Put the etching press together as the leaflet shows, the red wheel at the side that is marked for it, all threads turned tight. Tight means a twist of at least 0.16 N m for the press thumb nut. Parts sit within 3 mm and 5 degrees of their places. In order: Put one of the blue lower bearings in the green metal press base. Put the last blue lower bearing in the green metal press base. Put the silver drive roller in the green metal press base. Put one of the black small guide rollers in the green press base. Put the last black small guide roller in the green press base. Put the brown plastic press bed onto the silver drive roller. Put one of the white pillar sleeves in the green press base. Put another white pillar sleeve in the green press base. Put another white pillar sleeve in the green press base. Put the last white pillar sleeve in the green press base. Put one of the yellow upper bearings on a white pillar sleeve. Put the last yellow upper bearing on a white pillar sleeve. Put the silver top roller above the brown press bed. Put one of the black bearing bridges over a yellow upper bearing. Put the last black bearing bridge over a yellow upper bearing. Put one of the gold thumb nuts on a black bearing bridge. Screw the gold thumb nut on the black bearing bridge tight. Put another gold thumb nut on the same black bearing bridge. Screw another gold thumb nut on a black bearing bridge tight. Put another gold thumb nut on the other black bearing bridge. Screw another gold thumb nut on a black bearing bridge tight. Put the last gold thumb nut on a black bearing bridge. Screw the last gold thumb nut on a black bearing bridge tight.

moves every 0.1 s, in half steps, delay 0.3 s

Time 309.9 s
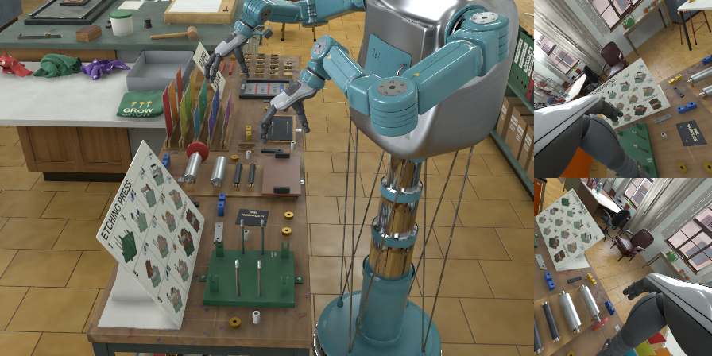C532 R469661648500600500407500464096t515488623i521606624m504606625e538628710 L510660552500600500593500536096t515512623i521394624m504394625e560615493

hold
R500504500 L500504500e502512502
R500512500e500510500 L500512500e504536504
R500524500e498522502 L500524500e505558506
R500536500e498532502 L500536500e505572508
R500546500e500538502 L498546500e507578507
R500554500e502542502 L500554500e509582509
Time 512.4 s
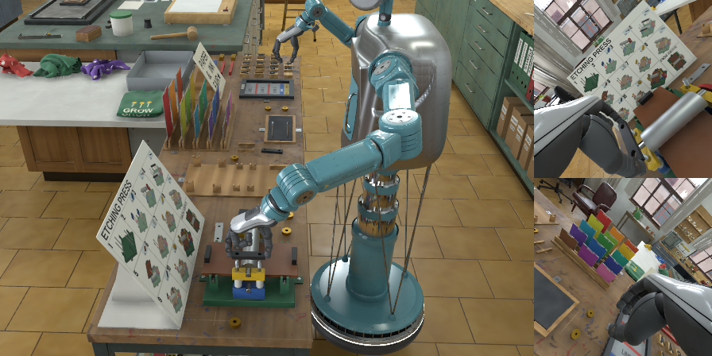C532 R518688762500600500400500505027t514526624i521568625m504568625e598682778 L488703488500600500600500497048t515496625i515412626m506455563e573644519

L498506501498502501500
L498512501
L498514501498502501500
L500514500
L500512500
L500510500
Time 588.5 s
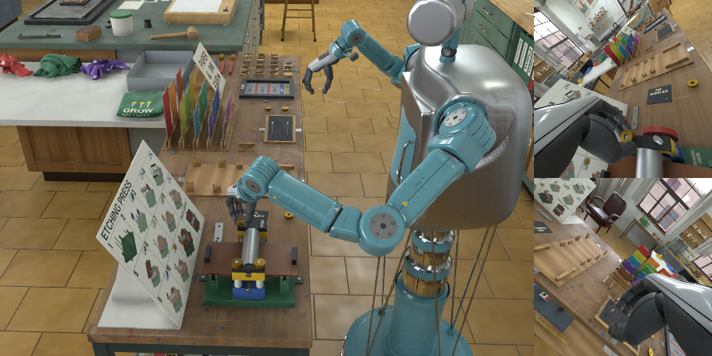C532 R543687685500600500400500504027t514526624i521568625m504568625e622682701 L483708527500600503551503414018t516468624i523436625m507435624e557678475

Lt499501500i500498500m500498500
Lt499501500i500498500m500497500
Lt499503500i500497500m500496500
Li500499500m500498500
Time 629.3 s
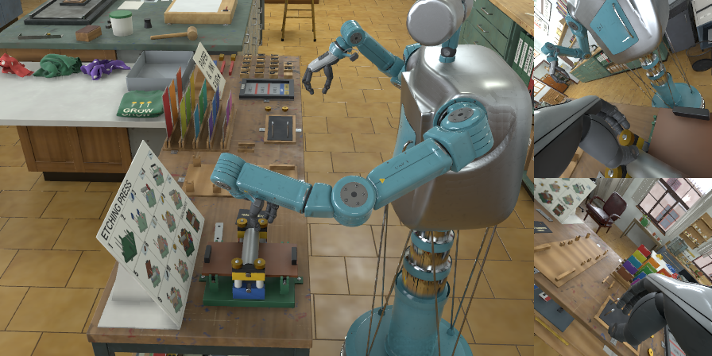C532 R543688685500600500400500504027t514526624i521568625m504568625e622682701 L496710526500600500441500420031t516476624i523430625m506430625e544668488

L528408452500468500500t500508500i500491501m500491500
L543420425500452500500t500513500i500486501m500487500
L553452406502438499500t500511500i500489500
L557478397502432499500m500494500
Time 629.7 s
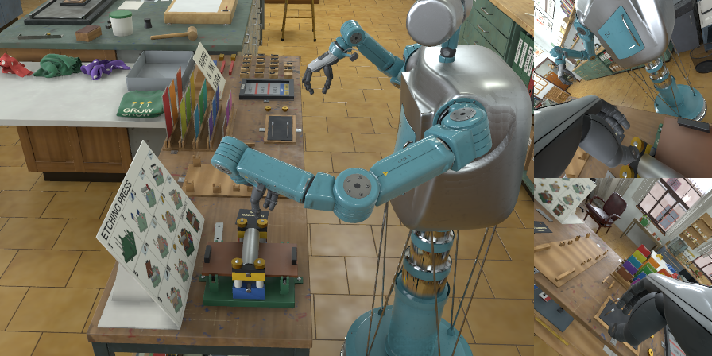C532 R543687685500600500400500504027t514526624i521568625m504568625e622682701 L497696524500600500445499417033t515477625i523429625m506429625e544661482

L560494393502430499500
L561498395500430500500
L562500394500430500500
L561502392500430500500
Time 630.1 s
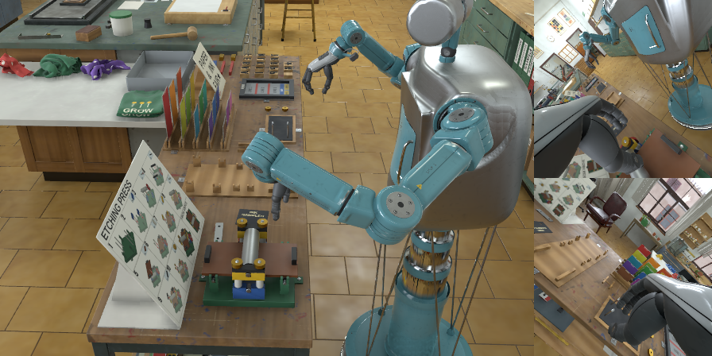C532 R543688685500600500400500504027t514526624i521568625m504568625e622682701 L507685506499600500484500401058t515490625i523416626m506416625e562659460

L560502393500430500500
L558500394500432500500e633382492
L555500398500434500500e612402511
L552500404500438500500
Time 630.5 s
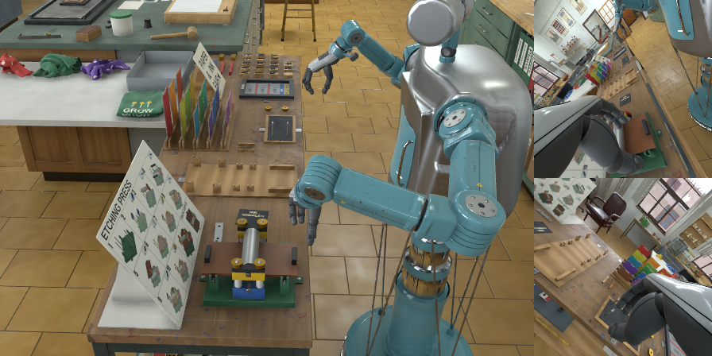C532 R543688685500600500400500504027t514526624i521568625m504568625e622682701 L520685483499600500535500406060t515490625i523416625m506416625e594647443

L543500425500452500500
L529500449500468500500
L513500474500482500500
L504500491
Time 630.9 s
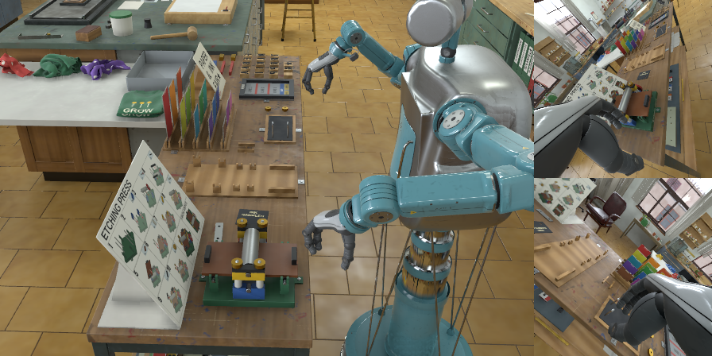C532 R543688685500600500400500504027t514526624i521568625m504568625e622682701 L533685460500600500578500437060t515490625i523416625m506416625e621622445

hold
L500500500
hold
hold
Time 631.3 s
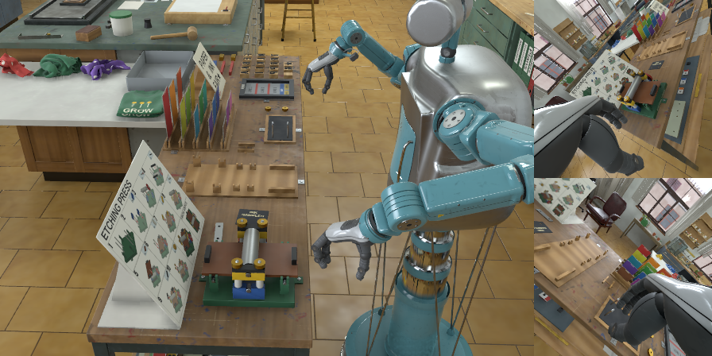C532 R543688685500600500400500504027t514526624i521568625m504568625e622682701 L536685455499600500585501447060t515490625i523416625m506416625e624621446

hold
hold
hold
hold
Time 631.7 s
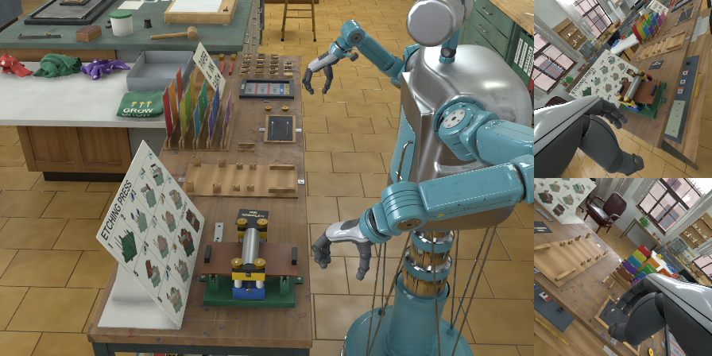C532 R543688685500600500400500504027t514526624i521568625m504568625e622682701 L536685455499600500585500447060t515490625i523416625m506416625e624621446

hold
hold
hold
hold
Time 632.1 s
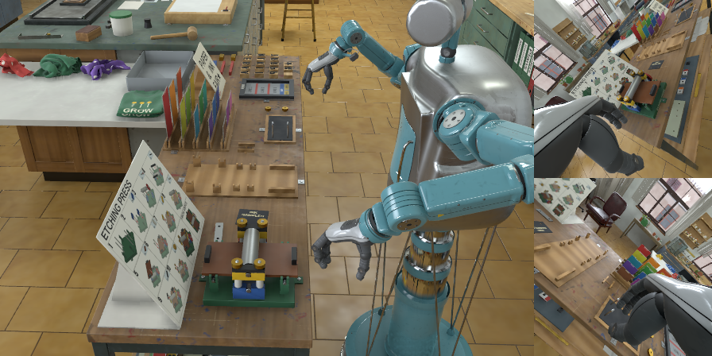C532 R543688685500600500400500504027t514526624i521568625m504568625e622682701 L536685455500600500585500447060t515490625i523416625m506416625e624621446

done
